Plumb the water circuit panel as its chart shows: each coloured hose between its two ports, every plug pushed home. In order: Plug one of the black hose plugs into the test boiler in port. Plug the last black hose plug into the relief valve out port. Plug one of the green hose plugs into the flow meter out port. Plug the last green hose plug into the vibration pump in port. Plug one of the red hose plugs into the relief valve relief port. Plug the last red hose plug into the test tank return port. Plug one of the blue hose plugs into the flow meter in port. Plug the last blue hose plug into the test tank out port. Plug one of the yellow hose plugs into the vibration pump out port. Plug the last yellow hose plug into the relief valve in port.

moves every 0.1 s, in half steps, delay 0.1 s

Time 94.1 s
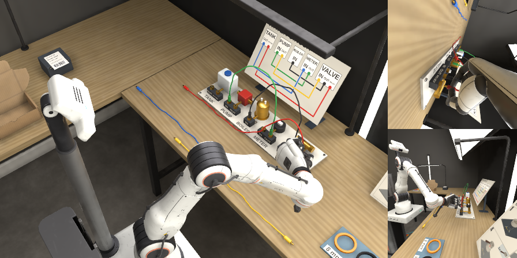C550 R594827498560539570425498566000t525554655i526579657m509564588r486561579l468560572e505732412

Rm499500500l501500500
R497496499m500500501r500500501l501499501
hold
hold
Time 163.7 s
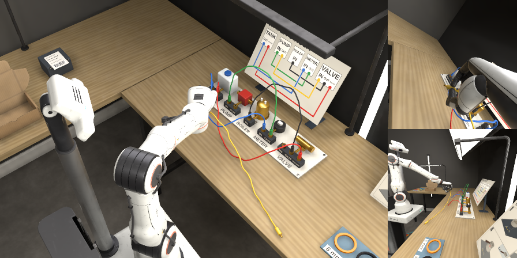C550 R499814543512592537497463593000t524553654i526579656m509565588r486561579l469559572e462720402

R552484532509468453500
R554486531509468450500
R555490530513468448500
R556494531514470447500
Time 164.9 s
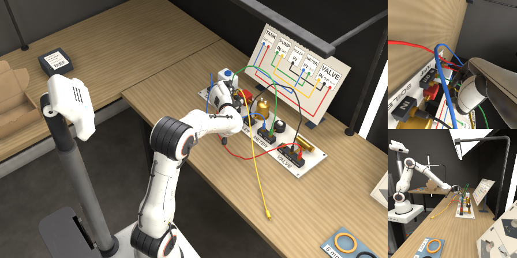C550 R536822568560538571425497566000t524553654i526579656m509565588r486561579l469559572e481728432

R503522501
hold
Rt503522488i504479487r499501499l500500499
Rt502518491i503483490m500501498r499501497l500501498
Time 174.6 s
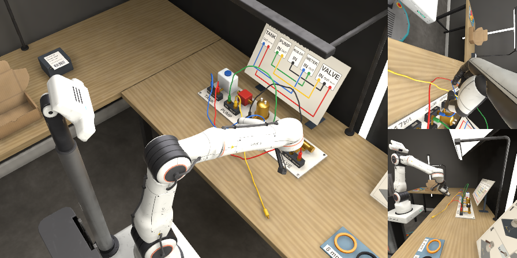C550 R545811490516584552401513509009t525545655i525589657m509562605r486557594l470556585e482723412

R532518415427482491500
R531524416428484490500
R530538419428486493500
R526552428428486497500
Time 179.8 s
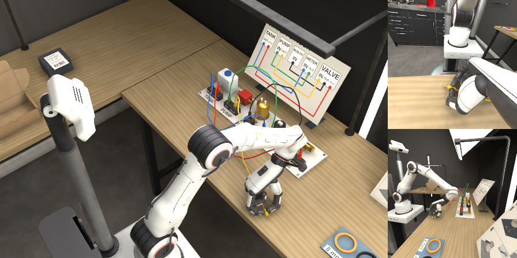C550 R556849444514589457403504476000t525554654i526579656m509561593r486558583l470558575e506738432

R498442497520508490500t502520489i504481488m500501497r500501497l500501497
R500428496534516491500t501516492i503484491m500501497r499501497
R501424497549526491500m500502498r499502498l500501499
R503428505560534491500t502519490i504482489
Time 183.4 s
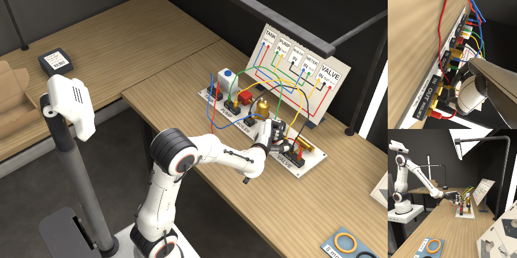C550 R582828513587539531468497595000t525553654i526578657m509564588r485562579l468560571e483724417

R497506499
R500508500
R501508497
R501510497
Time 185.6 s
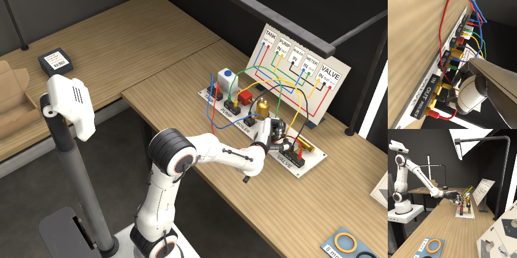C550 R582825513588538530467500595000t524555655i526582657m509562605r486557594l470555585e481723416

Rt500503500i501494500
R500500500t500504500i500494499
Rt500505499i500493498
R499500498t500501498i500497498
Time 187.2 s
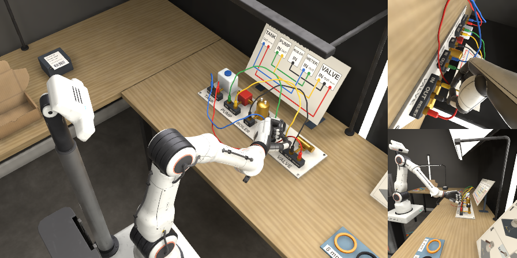C550 R582826513588537530467500595000t523557655i526575657m509562591r486559581l469559573e482724417

R499526494
R500522496m500501499r500502499
R497520495
hold
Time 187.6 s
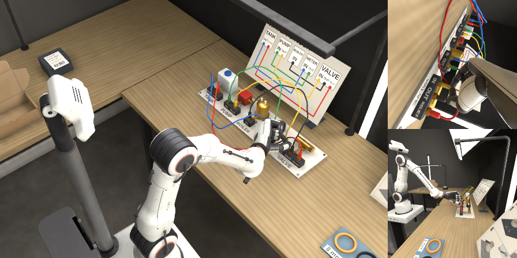C550 R582827513588537530467500595000t523558655i526576657m509564589r486561579l469560572e483724418

hold
R498510497t503510494i502490494m500499501r500500501l501499501
R502502499t502501497i501499497m500500503r500497504l501498505
R502500499500500500500t501491499i499509499m500499508r500497507l501497509
Rt501488500i499512500m500499509r500498512l501497509
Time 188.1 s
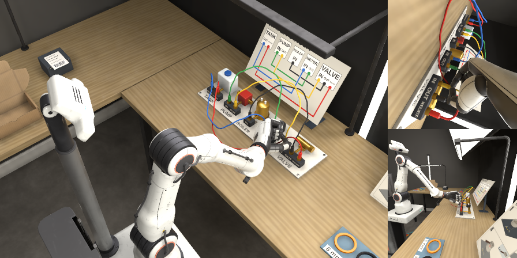C550 R582827513587538530468500595000t523557655i526576656m509564590r486560581l469558574e482724417

Rt501488501i498511501r500499509l500499503
Rt500494501i499505501m499500503r500500506l500500503
Rt500499500m499500503
Ri500501500m500500503
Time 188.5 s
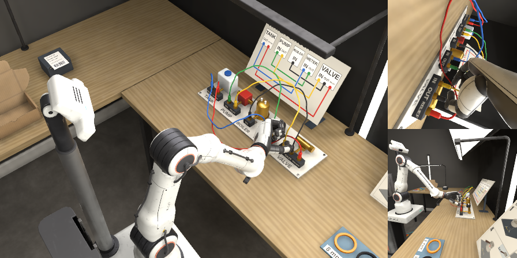C550 R582827513588538530467500595010t524544655i525588657m509563599r486557593l469556582e482724417

R496498498m500500503l501500502
R485496495498500501500m500500503
R470492490498498504500m500500503
R446482481496498505500
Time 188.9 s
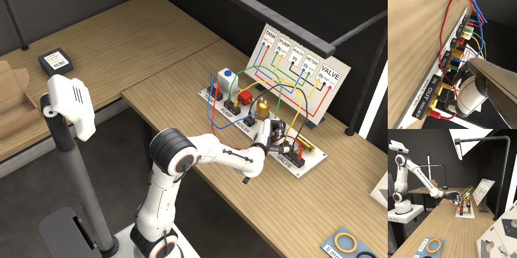C550 R581827513587538530467500595009t524545654i525589657m509562603r486557594l470556585e481724417

R423470474496500505500i500499500m500500502
R415444472498502504500
R417424471497502502500
R421412473500502500500
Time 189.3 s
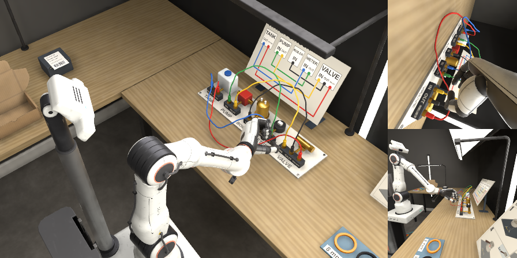C550 R566820508586541530467502594009t524545654i525589657m509562605r486557594l470556585e467720405

R430412477503502498500
R449432482505500497500
R469456488503500498500
R487480494502500499500
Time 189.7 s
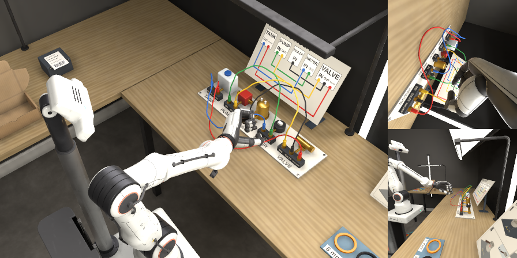C550 R551802502587539530467500595009t524545654i525589657m509562606r486557594l470556585e447723385

R497492499
hold
hold
hold
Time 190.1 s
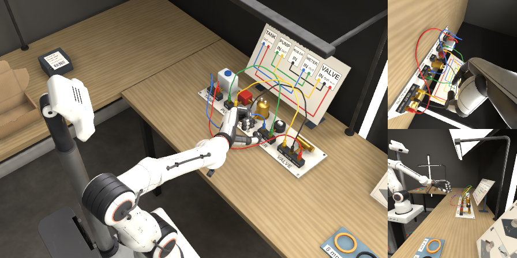C550 R550800502587538530467500595009t524545654i525589657m509562606r486557594l470556585e445724382

hold
hold
hold
hold
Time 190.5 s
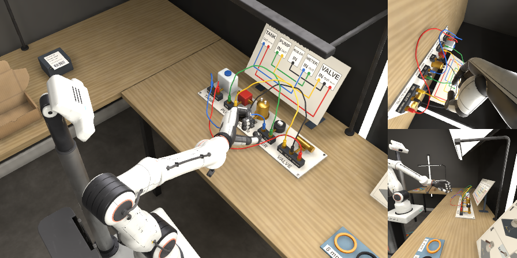C550 R550800502587538530467500595009t524545654i525589657m509562606r486557594l470556585e445724382

hold
hold
hold
hold
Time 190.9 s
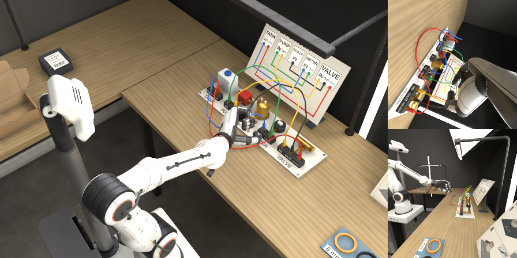C550 R550800502587538530467500595009t524545654i525589657m509562606r486557594l470556585e445724382

done
